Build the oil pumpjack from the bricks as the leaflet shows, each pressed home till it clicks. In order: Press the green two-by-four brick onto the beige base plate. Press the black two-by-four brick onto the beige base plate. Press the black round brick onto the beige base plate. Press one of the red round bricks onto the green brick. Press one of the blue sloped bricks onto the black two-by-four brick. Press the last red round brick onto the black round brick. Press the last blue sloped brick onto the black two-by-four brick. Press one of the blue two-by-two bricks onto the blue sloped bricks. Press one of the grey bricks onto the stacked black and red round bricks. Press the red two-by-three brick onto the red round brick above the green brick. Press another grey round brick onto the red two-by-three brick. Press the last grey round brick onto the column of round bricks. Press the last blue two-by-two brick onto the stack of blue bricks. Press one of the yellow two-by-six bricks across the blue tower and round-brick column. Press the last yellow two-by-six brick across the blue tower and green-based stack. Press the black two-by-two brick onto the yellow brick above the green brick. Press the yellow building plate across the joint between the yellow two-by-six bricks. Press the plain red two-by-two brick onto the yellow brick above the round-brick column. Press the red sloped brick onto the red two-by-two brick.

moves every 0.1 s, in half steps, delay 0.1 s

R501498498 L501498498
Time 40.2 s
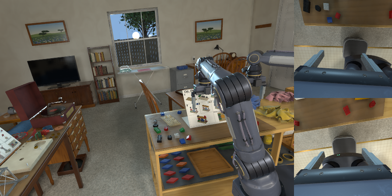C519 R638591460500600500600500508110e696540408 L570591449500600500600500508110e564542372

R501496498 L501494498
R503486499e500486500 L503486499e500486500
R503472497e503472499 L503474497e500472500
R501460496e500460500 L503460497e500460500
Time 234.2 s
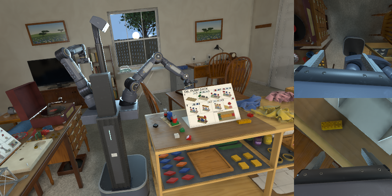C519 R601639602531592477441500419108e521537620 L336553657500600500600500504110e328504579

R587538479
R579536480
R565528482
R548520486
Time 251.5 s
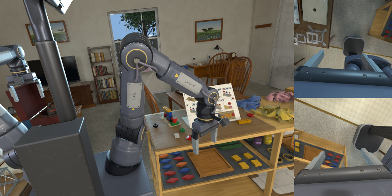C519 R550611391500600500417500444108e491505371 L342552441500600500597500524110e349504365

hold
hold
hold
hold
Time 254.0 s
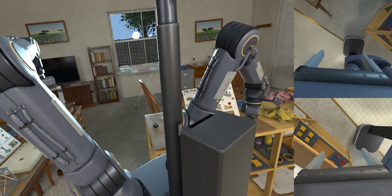C519 R615611419500600500447500415108e570505376 L404552381500600500579500561110e442504313

B456440553
B456439553
B456439553
B456439553
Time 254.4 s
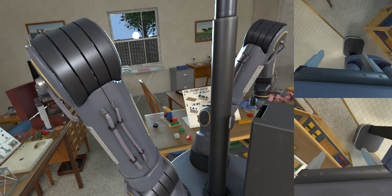C519 R635611437500600500461500408108e597505387 L433552365500600500568500573110e481504305

B457440552
B458442551
B459445548
B459445548
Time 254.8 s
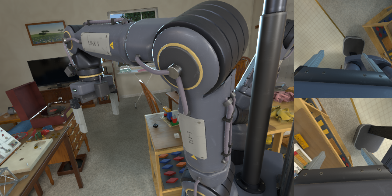C519 R653611457500600500476500403108e622505402 L464552355500600500557500582110e520504303

B461447546
B464451543
B466453540
B469458537
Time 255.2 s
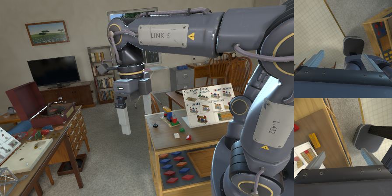C519 R665611477500600500489500401108e643505418 L492552350500600500545500590110e555504306

B471461535
B473465531
B476468527
B479473524
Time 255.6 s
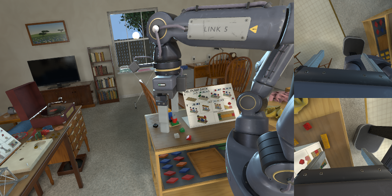C519 R672611493500600500500500400108e656505432 L513552349500600500535500594110e581504311

B482476521
B485480518
B488485514
B492490509
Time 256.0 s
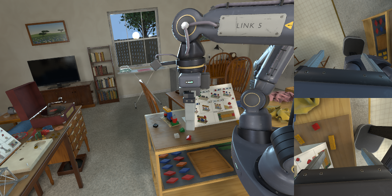C519 R676611503500600500506500400108e664505442 L527552349500600500529500596110e597504316

B495494505
hold
hold
hold
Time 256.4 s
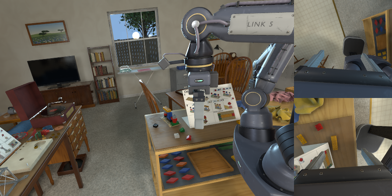C519 R677611506500600500508500400108e666505444 L531552350500600500527500596110e601504318

hold
hold
E505502
E526506
E556513
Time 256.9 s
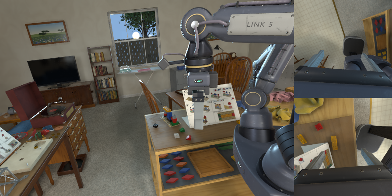C519 R677611506500600500508500400108e666505444 L530553349500600500527500596110e601504318

E582518
E590520
E575516
hold
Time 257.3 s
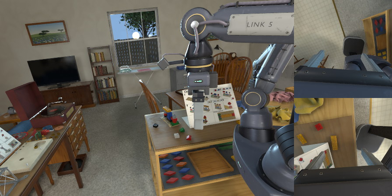C519 R677611506500600500508500400108e666505444 L530553349500600500527500596110e601504318

hold
hold
hold
hold
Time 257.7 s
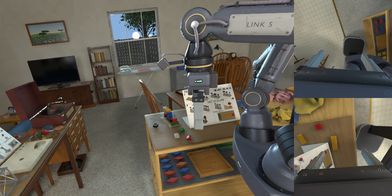C519 R677611506500600500508500400108e666505444 L530553349500600500527500596110e601504318

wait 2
R488496505500500500460
R474496514500500500460
R452504527500500500460
R432516538
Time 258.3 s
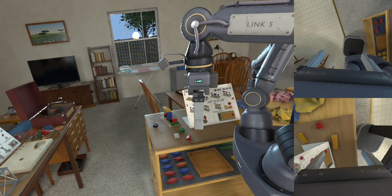C519 R674610507500600500508500400108e665505445 L530552349500600500527500596110e601504318

R420530545
R422540544500500500460
R441540534500500500466
R463536523
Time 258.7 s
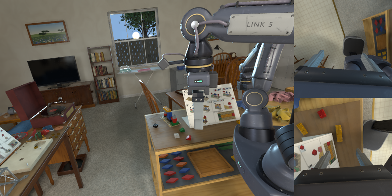C519 R659616516500600499508499400068e655503460 L530553349500600500527500596110e601504318

R475532516501502502500
R486536515e371516574
R496546515502500501500
R512560511
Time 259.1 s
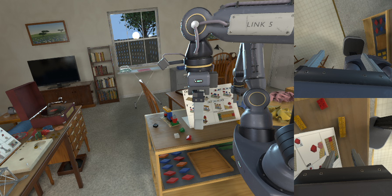C519 R652624520500600499507499400048e633505475 L530553349500600500527500596110e601504318

R530572504
R549576496
R558572492
R558566491
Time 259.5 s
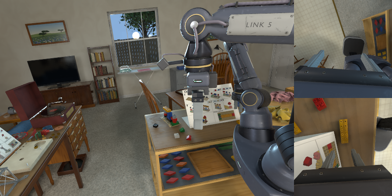C519 R658639522500600499507499400048e625515493 L530553350500600500527500596110e601504318

R548556492
R533544494
R516528496
R505514497501502498500
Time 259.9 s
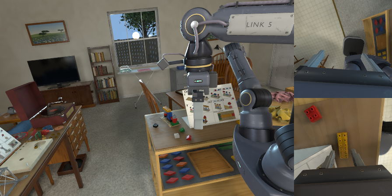C519 R667652520499600500507500400048e631525505 L530552350500600500527500596110e601504318

R502506499
hold
hold
hold
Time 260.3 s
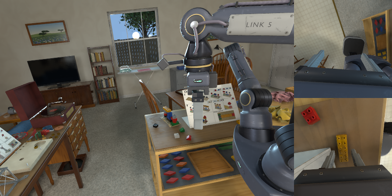C519 R668654520500600500506500400048e632527507 L530553350500600500527500596110e601504318

R501516498
R501534498502498501500
R500536500
R502524501500500500460
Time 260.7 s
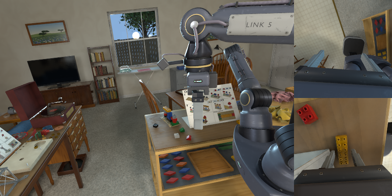C519 R668658520500600500507500400048e634530509 L530553350500600500527500596110e601504318

R500514500500500500460
R501506498500500500460
hold
R501498498500500500463
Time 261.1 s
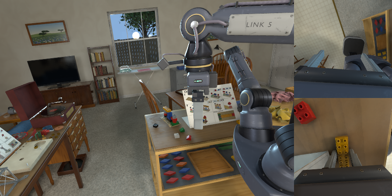C519 R668661520500600500507500400031e635533511 L530553350500600500527500596110e601504318

hold
hold
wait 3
R501484498
R496468499
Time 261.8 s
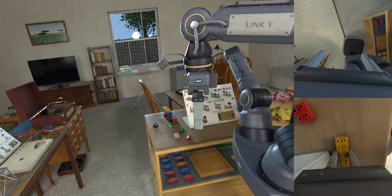C519 R668661520500600500507500400030e635532511 L530553350500600500527500596110e601504318

R473454499500498500500
R449450499500494500500
R420454496500484500500
R405462494500476500500
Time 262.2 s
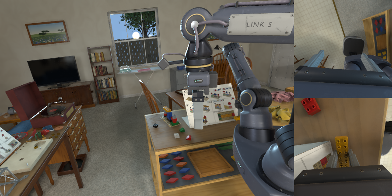C519 R661652520500600500510500401030e630525505 L530553350500600500527500596110e601504318

R399468490500470500500
R400468488500468500500
R402468489499466502500
R402468489499462502500
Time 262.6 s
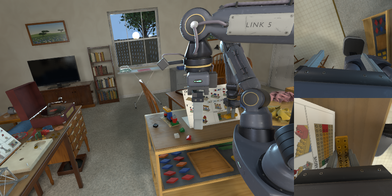C519 R639645518501600500532500405030e620516493 L530553350500600500527500596110e601504318

R404468489500460500500
R402466489500460500500
R404468489500460500500
R404468489499458502500
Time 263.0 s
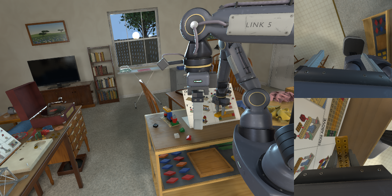C519 R619638516500600500558500418030e614510482 L530553349500600500527500596110e601504318

R405468492499458502500
R407468492500458500500
R408468495500458500500
R406468496500458500500
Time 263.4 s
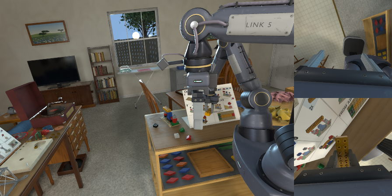C519 R598631514501600500580500440030e610508473 L530553349500600500527500596110e601504318

R405470498499456502500
R409472501499458502500
R405472506499458502500
R404472510500458500500
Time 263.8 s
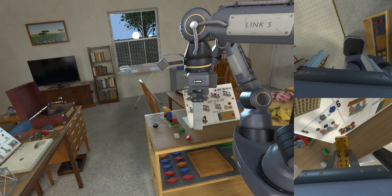C519 R578625515500600500595500468030e605508469 L530553349500600500527500596110e601504318

R407476515500460500500
R406478521500460500500
R407484529499462502500
R411490541499462502500
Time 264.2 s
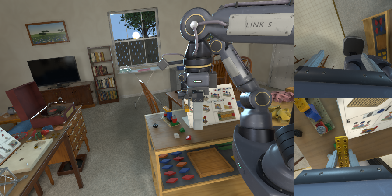C519 R557620518501600500600499498030e596512470 L530553349500600500527500596110e601504318

R417500555499464502500
R427512566500468500500
R446528573502472501500
R465540571501474502500
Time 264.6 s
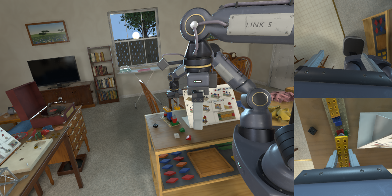C519 R540621531501600500597499523030e585522477 L530553349500600500527500596110e601504317

R483544558501482502500
R495544542501490502500
R501532521
R502520509500498500500
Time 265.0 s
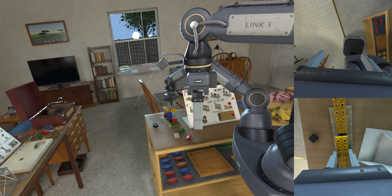C519 R536631542500600500594500534030e579534487 L530553350500600500527500596110e601504317

hold
R502502501
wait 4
R502496499
hold
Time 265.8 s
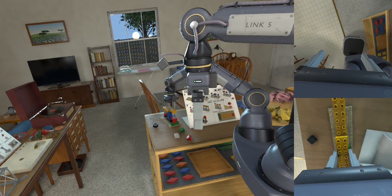C519 R536633543500600500594500535030e578537488 L530553349500600500527500596110e601504317

hold
R502498499
hold
R502498499
R503500497
R504506493
R504514493
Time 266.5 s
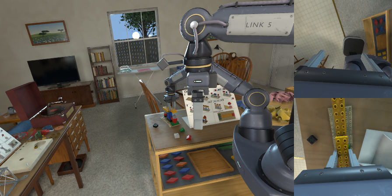C519 R536633543500600500594500535030e579536488 L530553349500600500527500596110e601504317

R503522495
R502522501
R501516502
R499510502
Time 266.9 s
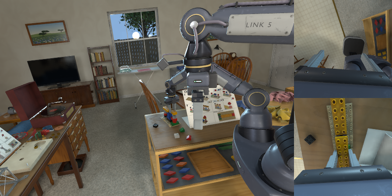C519 R537637542500600500594500535030e578538489 L530553349500600500527500596110e601504317

R500504500
R502502501
R502504501
R500504500
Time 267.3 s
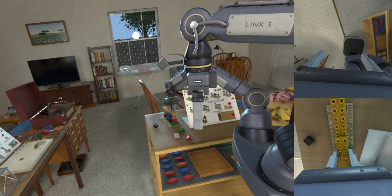C519 R537639542500600500594500535030e577539489 L530553349500600500527500596110e601504317

R499500498
R501500496
R503500495
hold
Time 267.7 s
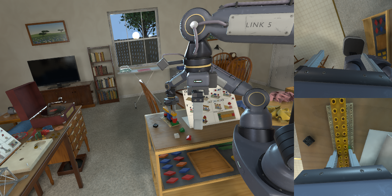C519 R536640542500600500594500535030e577539489 L530553349500600500527500596110e601504317

R504498499
R504500501
R501500502
hold
R500502500
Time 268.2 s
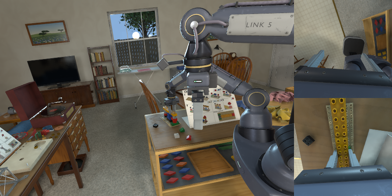C519 R537640542500600500594500535030e577539490 L530553349500600500527500596110e601504317

R502504499
R502508499
R502514499
R502522499
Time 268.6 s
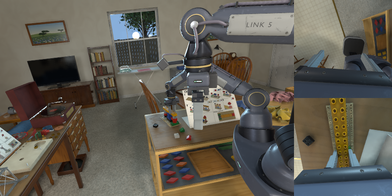C519 R537640542500600500594500535030e577540490 L530553349500600500527500596110e601504317

R502526499
hold
hold
R502510499500500500518e493504494
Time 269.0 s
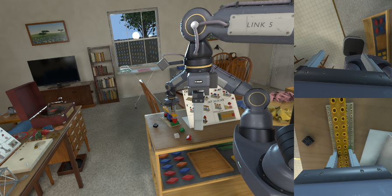C519 R536641542500600500594500535030e577540490 L530553349500600500527500596110e601504318

R502502499
R502498499
hold
hold
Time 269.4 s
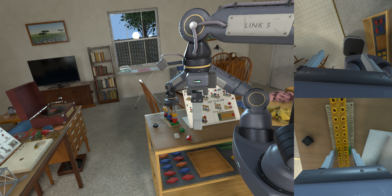C519 R536641542500600500594500535048e576540489 L530553350500600500527500596110e601504318

hold
hold
R502484499
R499470498
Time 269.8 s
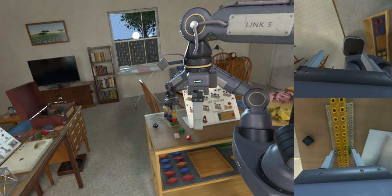C519 R537640542500600500594500535048e576540489 L530553350500600500527500596110e601504317

R485452494504494501500
R466446489506486502500
R441458480509476504500
R425482478511470507500
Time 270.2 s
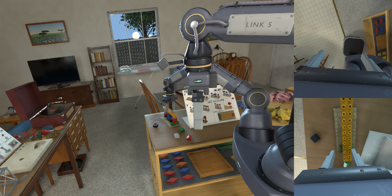C519 R531631541499600503591500541048e577536486 L530553349500600500527500596110e601504317

R423506478513466507500
R426524481514464510500
R432540482514464510500
R438552484513464512500
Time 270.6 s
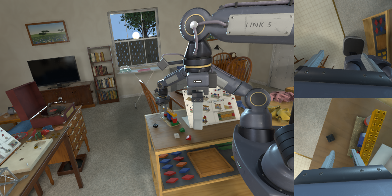C519 R515633536491599511578500563048e573539483 L530553349500600500527500596110e601504317

R448560486512466511500
R457562491508472510500
R470556496504480507500
R480548499503488505500
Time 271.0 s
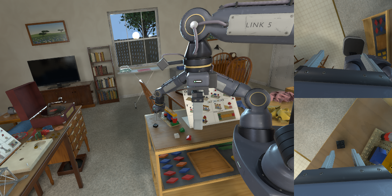C519 R504646534481597515561500579048e568547483 L530553349500600500527500596110e601504317

R488532499503494503500
R494518498501498502500
hold
R502500501
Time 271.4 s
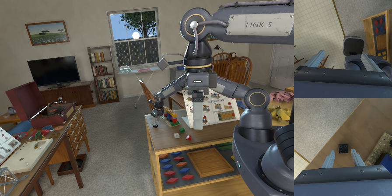C519 R501653534479597515558500581048e566553485 L530553349500600500527500596110e601504317

hold
hold
R497516503500502500500
R494534507
R494538507
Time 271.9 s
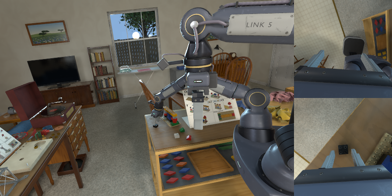C519 R501655534479597515559500581048e565554485 L530553349500600500527500596110e601504317

R497526505500500500460
R499512502500500500460
R500506500500500500460
hold
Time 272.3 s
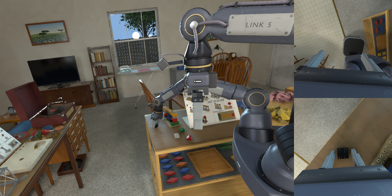C519 R500660536480597515559500581048e564560487 L530553349500600500527500596110e601504317

hold
R502498499501500502464
hold
R502498499500500500500
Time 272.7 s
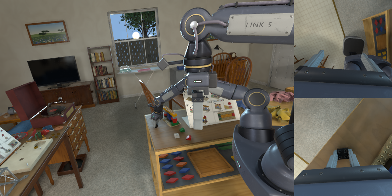C519 R500661535479596516559500581030e564560487 L530553349500600500527500596110e601504317

hold
R502498501
hold
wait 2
R505486497
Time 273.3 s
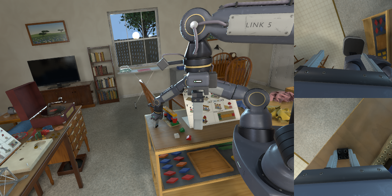C519 R500661536479597515559500581030e564560487 L530553349500600500527500596110e601504317

R510470494
R519446492500504500500
R531430492500510500500
R547426494500520500500
